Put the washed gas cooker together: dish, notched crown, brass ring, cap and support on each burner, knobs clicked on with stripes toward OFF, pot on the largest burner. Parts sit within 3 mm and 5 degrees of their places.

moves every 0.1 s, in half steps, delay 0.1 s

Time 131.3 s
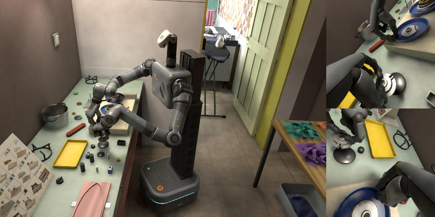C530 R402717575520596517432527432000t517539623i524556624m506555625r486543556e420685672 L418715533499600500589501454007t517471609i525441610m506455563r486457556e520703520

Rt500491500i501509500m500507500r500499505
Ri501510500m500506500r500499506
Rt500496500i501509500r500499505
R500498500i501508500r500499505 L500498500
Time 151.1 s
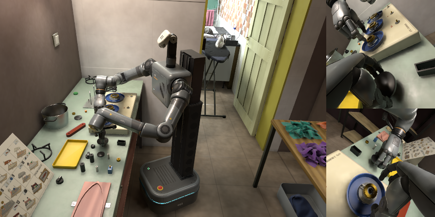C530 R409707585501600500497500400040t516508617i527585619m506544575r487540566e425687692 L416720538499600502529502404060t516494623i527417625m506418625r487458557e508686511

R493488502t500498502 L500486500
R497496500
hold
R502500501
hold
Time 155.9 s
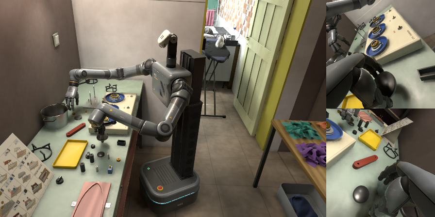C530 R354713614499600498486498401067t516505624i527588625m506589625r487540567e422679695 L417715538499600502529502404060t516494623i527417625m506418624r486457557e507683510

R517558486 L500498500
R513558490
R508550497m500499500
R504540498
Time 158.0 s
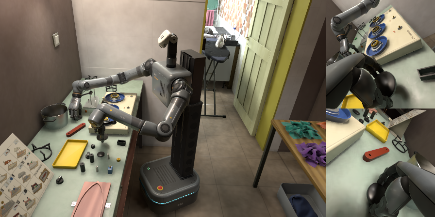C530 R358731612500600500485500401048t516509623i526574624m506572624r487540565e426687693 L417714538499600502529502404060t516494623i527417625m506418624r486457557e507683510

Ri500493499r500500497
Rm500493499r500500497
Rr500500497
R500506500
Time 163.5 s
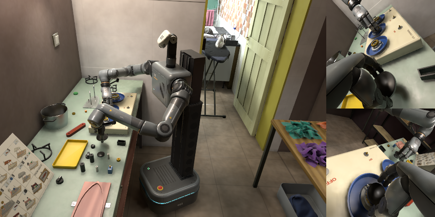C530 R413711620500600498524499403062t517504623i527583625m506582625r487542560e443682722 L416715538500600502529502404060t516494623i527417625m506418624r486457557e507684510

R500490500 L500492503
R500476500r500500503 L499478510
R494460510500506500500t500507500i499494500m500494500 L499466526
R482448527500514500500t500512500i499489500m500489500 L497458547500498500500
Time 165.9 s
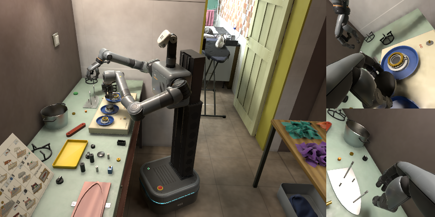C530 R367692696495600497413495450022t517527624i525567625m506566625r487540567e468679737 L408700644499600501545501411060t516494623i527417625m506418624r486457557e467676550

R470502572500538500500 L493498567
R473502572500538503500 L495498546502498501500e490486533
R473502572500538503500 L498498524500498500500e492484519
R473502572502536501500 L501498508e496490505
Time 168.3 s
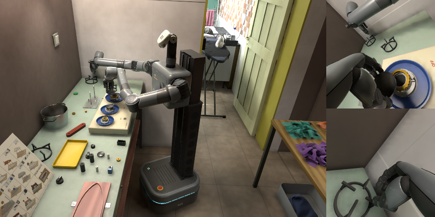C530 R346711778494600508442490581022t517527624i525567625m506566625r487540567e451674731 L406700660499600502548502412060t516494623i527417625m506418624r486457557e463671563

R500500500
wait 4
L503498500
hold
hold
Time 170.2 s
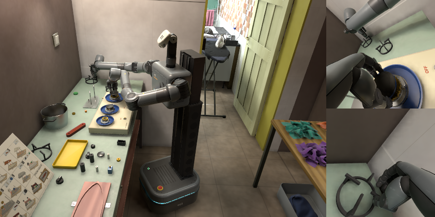C530 R347720779494599509441489580022t517527624i525567625m506566625r487540567e452677730 L412705667499600502548502412060t516494623i527417625m506418624r486457557e462669564

R501514498 L502520501e498492496
R500508500 L500514500
L501510498
L500506497
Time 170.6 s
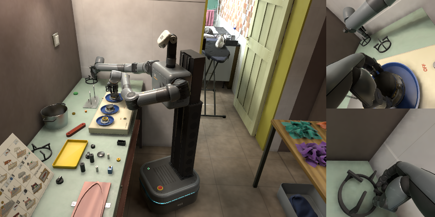C530 R347723778494599509441489580022t517527624i525567625m506566625r487540567e452679729 L412709667499600502548502412060t516494623i527417625m506418624r486457557e462668564

hold
hold
Rt500503500i500496500m500497500 L500500500
Rt500506500i499493500m500494500
hold
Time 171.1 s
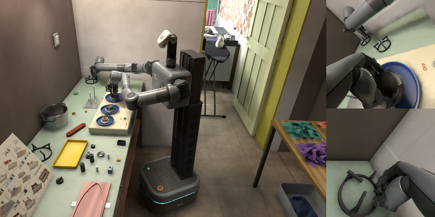C530 R347723778494599509441489580020t517529624i525565625m506565625r487540567e452679729 L412710667499600502548502412060t516494623i527417625m506418624r486457557e462668564

Rt500505500i499493500m500494500
Rt500505500i499493500m500494500
Rt500505500i499493500m500494500
Rt500505500i499494499m500494500
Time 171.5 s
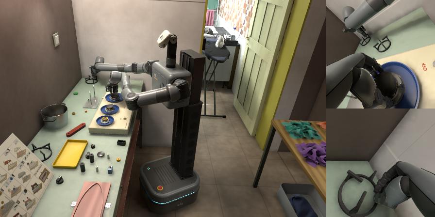C530 R347723778494599509441489580005t517535624i524556626m506557625r487540567e452679729 L412710667499600502548502412060t516494623i527417625m506418624r486457557e462668564

Rt500501499m500499499
Rt502520492i499488495m500491495r500500498
Rt506538479i498479490m500483489r500500497
Rt509548467i498473484m500477484
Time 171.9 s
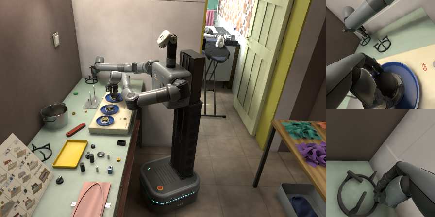C530 R347723778494599509441489580001t517537623i524554625m506554624r487540566e452679729 L412710667499600502548502412060t516494623i527417625m506418624r486457557e462668564

Rt509547468r500500497
Ri498472484m500477485r500500497
hold
Rr500500497
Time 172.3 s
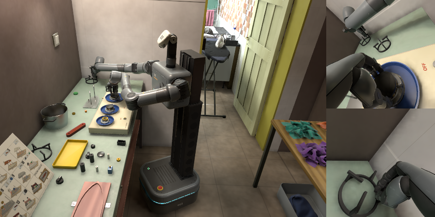C530 R347723778494599509441489580000t516539622i524554625m506554624r487540562e452679729 L412710667499600502548502412060t516494623i527417625m506418624r486457557e462668564

Lt501487500i500506500m500507499
Lt500496500i500502500m500502500
Rr500501497 Lt500501500i500499500m500499500
Lt500501500i500499500m500499500
Lt500501500i500498500m500498500
Lt500502500i500497500m500498500
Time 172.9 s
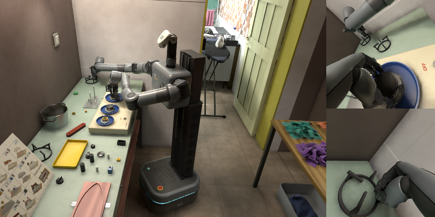C530 R347723778494599509441489580000t515539622i524554625m506554624r487541558e452679729 L412710667499600502548502412064t516496623i527416625m506417624r486457557e462668564

Rr500501499 Lt500505500i501493500m500492500r500501501
Lt501505500i501493500m500491500r500501505
Lt501502500m500493500r500503507
Lt501499500r500502507
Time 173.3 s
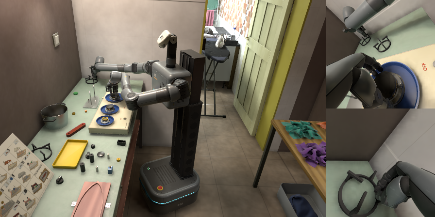C530 R347723778494599509441489580000t515539622i524554625m506554624r487542557e452679729 L412710667499600502548502412074t516501623i528409625m506410625r487458558e462669564

R501496498 L501498498r500501505
R501482498 L501484498r500500503
R501464498 L501466498t500496500i500503500m500503500r500500502
R505442491500496500500 L501442496t500493500i499505500m500509500
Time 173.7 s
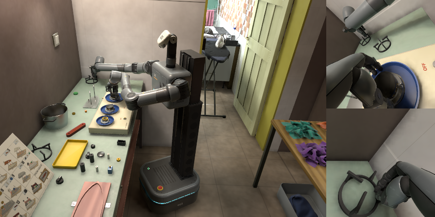C530 R347722778494599509441489580000t515539622i524554625m506554624r487542556e452679730 L412709667499600502548502413076t516500623i528408625m506407624r487460565e462668564

R508424481500488500500 L502426486i499505500m500505500
R516418463500478500500e535474527 L502414467500502500500t500494500i499505500m500505500
R521420447500470500500t511545469i498471484r500501500e543478529 L501412446t500494500i499505500m500504500
R525434437500464500500e547490525 L501422425500504500500t500498500i500501500m500501500
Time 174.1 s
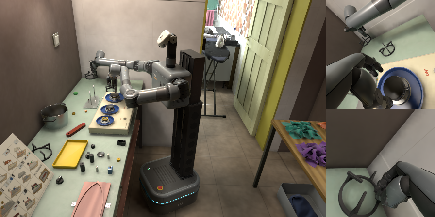C530 R348707774493599509435489575000t515539622i524554625m506554624r486542556e456674734 L412694664499600502548502412063t517493623i527413625m506414625r487460566e461662561

R527448434500462500500e544500519 L500440411t501493500i500503500m500504500r500500499
R526458435499462502500e538506514 L499460399500504500500t500498500i500501500m500501500r500500501
R526464435497464500500e533508510 L501474393498504499500t500493500i500505500m500504500r500500499
R526470435498464499500e529508506 L501486391500504497500t500501500i500501500m500501500r500500501
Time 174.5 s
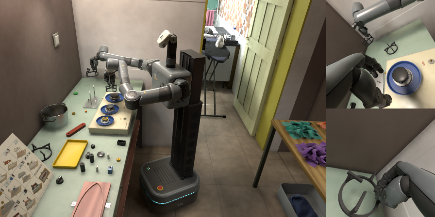C530 R353696761491599507417489554000t516539622i524554625m506554624r486543556e466674738 L412680645498600502546503411054t517487623i527416625m506418625r487460566e464659547

R526474435498462499500e526510504 L500496389500504497500t500502500m500499500
R526478435497462500500e523510504 L501502388498504499500m500499500
R525482437497462500500e521510503 L501502388498504499500m500499500
R525482437498462499500e517508501 L501500391501506498500
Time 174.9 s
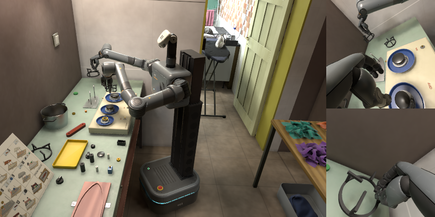C530 R359690747490599503405489529000t516539622i524554625m506554624r486543556e472675739 L412679622498600502543502410054t517488623i527418625m506418625r487460567e472661531

R525484437498462499500e513508500 L501500391
R525486437497464500500e513508500 L500500389498504499500
R525486437497464500500 L500500389498504499500
R525488437498462499500 L501500391500504500500
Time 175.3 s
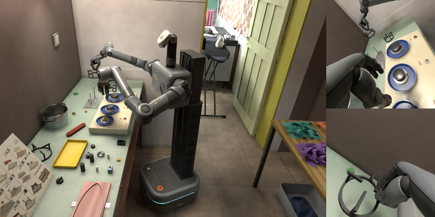C530 R364687733489599499401489502000t516539622i524554625m506554624r486543556e475677740 L412678598499600502540502408055t517489623i527418625m506418625r487460567e482663519

R525490437498462499500 L501502391498504499500
R525490437498464499500 L500500389498504499500
R525492437498464499500 L500500389500504500500
R525492437498462499500 L501504391501504498500
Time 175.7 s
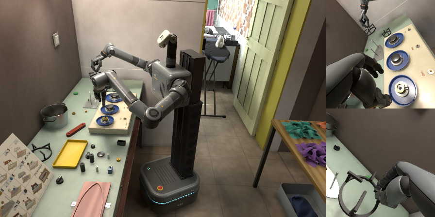C530 R369684719490599496404490474000t516539622i524554625m506554624r486543556e476679739 L412678574499600502537502407055t517489623i527418625m506418625r487460567e492664511

R525492437498462499500 L501506391500504497500
R525494437498462499500 L501512391498504499500e524490484
R523498436498464499500t511545470i498470483e493498499 L503518392498504499500
R525498437498464499500 L503526395498504499500
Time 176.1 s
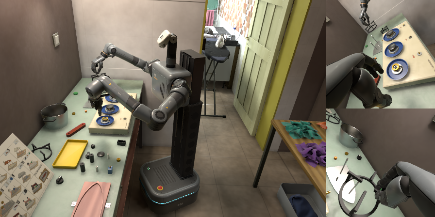C530 R374683705492599493415490448000t516539622i524554625m506554624r486543556e474679739 L413680550499600502534502406055t517489623i527418625m506418625r487460567e499663507

R525498437498462499500 L502534396500504500500
R523500439498462499500 L501548403500504500500
R522500437498464499500 L501558409498504499500
R523500436498464499500 L501572419
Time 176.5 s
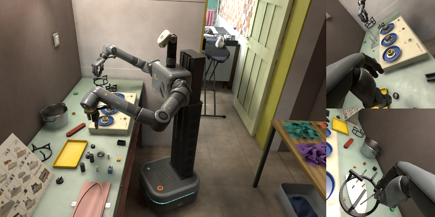C530 R380683691495599491433490427000t518539623i524554625m506553624r486543556e471679738 L413687527499600503531503405055t517489623i527418625m506418625r487460567e502664506

R525502437498462499500 L502580433499502502500
R525504437498462499500 L502582454499502502500
R525504437498464499500 L501578472
R523502439500464500500 L500558487
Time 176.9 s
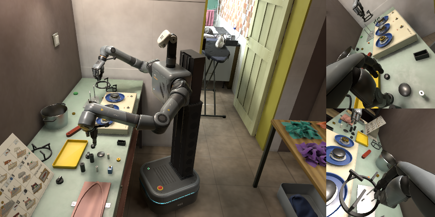C530 R385684677499599489456490411000t518539623i524554625m506553624r486543556e466678737 L413704513499600502529503404055t517489623i527418625m506418625r487460567e501669507

R522504437500464500500e467482493 L501538496
R525504437500464497500 L500518500
R525504437500464497500
R523504436498462499500
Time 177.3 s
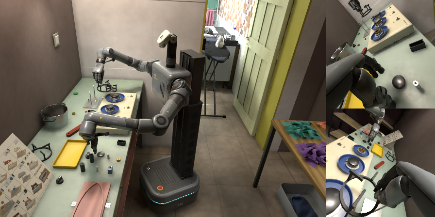C530 R390685663502599490482490402000t518539623i524554625m506553624r486543556e459675735 L413713511500600502529502404055t517489623i527418625m506418625r487460567e501672508

R523504436498462499500t508545469i497469482m500479486
R523506439498464499500
R523506439500464500500
R525506437500464500500
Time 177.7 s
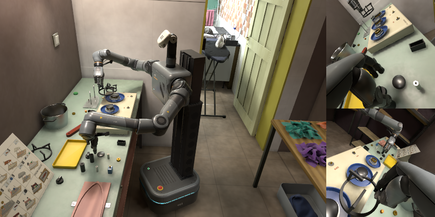C530 R395687649506599490510490401000t518539623i524554625m506553624r486543556e450672731 L413713511499600502529502404055t517489623i527418625m506418625r487460567e501672508

R523506436500464497500
R523506436500464497500 L501500498
R523508436498464499500
R526510435500464500500
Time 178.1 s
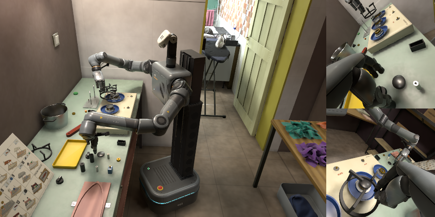C530 R400688635509599493537490408000t517539623i524554625m506553624r486543556e439672722 L413713511499600502529502404055t517489623i527418625m506418625r487460567e501672508

R525510437500464500500
R521512442500466500500
R517516452500472500500
R513518466500480500500
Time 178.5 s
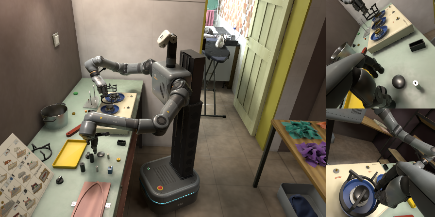C530 R405691621511599496560490421000t517539623i524554625m506553624r486543556e429676709 L413713511499600502529502404055t517489623i527418625m506418625r487460567e501672508

R510518479498488499500
R505510491
R501502498500500500500
hold
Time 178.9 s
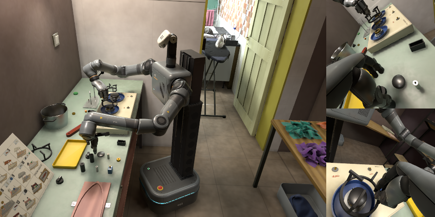C530 R408695616512599496568490428000t517539623i524554625m506553624r486543556e426678704 L413713511499600502529502404055t517489623i527418625m506418625r487460567e501672508

hold
R500504500500496497500t508545470m500479487 L508508509
R500510500501490496500 L518520518500502500500
R498520499500488494500 L523536522e528514492
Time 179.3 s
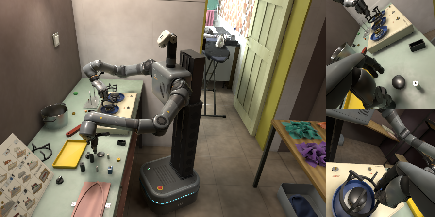C530 R407695616512599497569489428000t517539623i524554625m506553624r486543556e426678704 L413714512499600502529502404055t517489623i527418625m506418625r487460567e502673508

R498530499498488496500 L522546521
R501530498500490497500 L514546514
R500524500 L508538506
R500520500 L503530503
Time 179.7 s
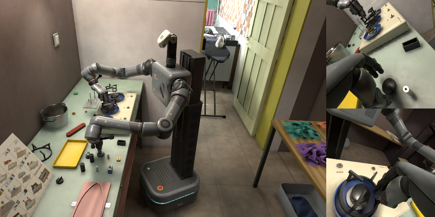C530 R407701616515599497575487435000t517539622i524554625m506553624r486543556e426681701 L418723516500600502528502404055t517489623i527418625m506418625r487460567e507676507

R500520500 L502526501
R500518500 L500520500
R500516500 L500514500
R500514500
